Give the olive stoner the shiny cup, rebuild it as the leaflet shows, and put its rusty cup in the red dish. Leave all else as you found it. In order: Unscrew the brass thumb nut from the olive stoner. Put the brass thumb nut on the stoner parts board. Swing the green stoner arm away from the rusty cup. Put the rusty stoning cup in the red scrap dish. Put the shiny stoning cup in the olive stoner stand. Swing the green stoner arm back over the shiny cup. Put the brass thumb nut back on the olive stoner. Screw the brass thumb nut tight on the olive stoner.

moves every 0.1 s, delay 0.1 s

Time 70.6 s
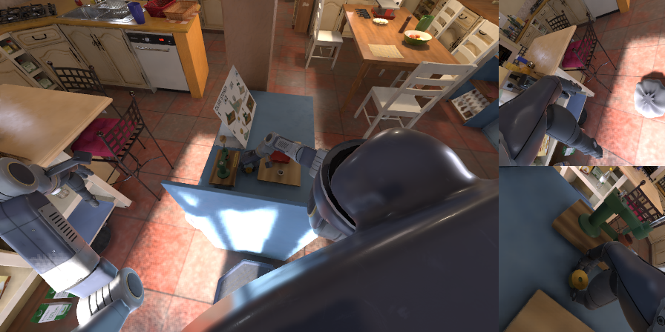C556 R500698377500600499400500502029t515525624i524568626m507568625r490543556l478542551e559609322 L387614308500600500558500418096t515512623i521394624m504394625r487393622l472396602e427622244 E464556

hold
hold
hold
Rt502520494i498489497
R499498498
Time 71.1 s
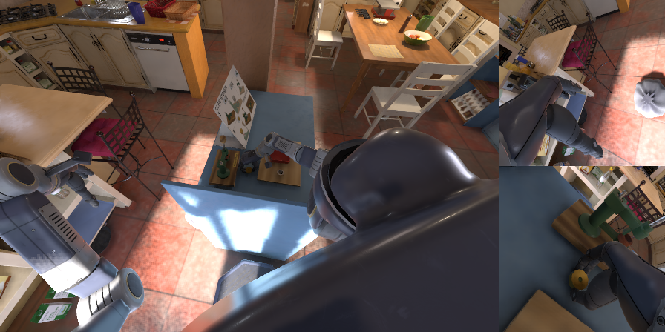C556 R500698377501600500400501502029t515525624i524568625m507568625r490543556l478542551e559609322 L387614308500600500558500418096t515512623i521394624m504394625r487393622l472396602e427622244 E464556

Rm499492497
Rt502521494i499488497
Ri499487497m500491497
Rt502522494
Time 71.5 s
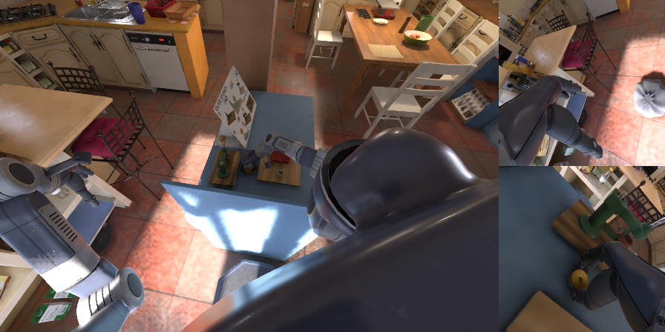C556 R500698377501600500400501502028t515525624i524569625m506568625r490543556l478542551e559609322 L387614308500600500558500418096t515512623i521394624m504394625r487393622l472396602e427622244 E464556

Rt501512497i499493498m500495498
Rt500501500i499499500m499499500
Rt500499500i499502500m499501500
Rt500498500i500503500m500503500
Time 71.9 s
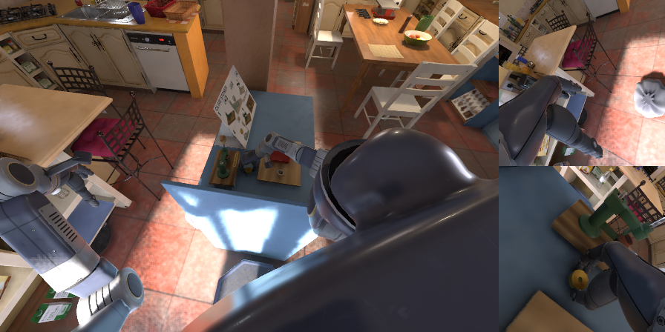C556 R500698377501600500400501502030t515524625i524569626m506569625r490543556l478542551e559609322 L387614308500600500558500418096t515512623i521394624m504394625r487393622l472396602e427622244 E464556

R500495499t500497500i500504500m500504500
R500487499t500494500i500506500m500506500r500499502l500499501
R499477498i500504500l500499503
R497466498t500497500r500498506l501498506
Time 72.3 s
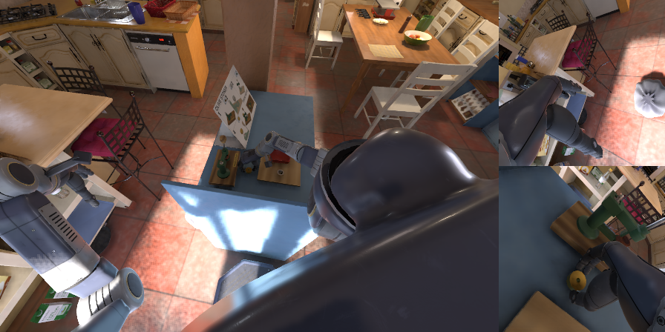C556 R500695377501600500400501502039t515520625i524574626m506573625r490543557l478541551e561608322 L387614308500600500558500418096t515512623i521394624m504394625r487393622l472396602e427622244 E464556

R492457497504501500500r500499504e522483503
R482453495510502499500l500500502e524480502
R473454492514502499500r500500502l500500502e520480504
R468456491515503500500
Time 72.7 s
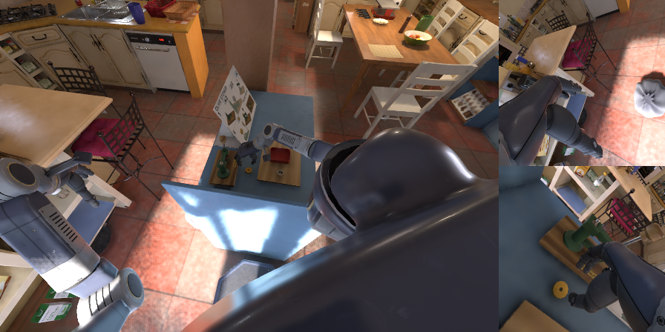C556 R495678377501600507400501504044t515517625i524576626m506576625r490541562l479539556e571602322 L387615308500600500558500418096t515512623i521394624m504394625r487393622l472396602e427622243 E464556

R467463491516503500500r500500502
R465477491517503499500r500500502l500500502e493487513
R464489490517503499500e484503508
R465496491517503499500r500500502
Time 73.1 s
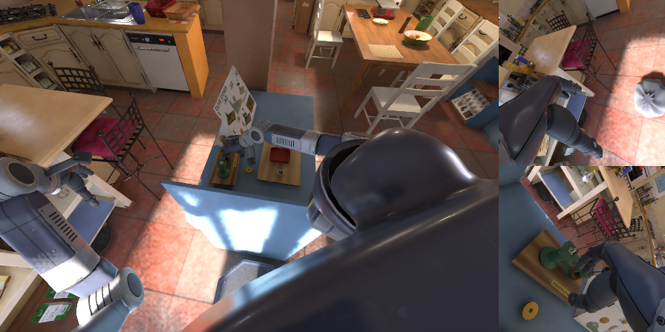C556 R481663375504595531400501508044t515517625i524576626m506576625r490541564l478539558e573594326 L387614309500600500558500418096t515512623i521394624m504394625r487393622l472396602e427622244 E464556

R469502493516503499500r500499501
R479507498511502499500l501500500
R490509503506501499500
R497506503503501500500
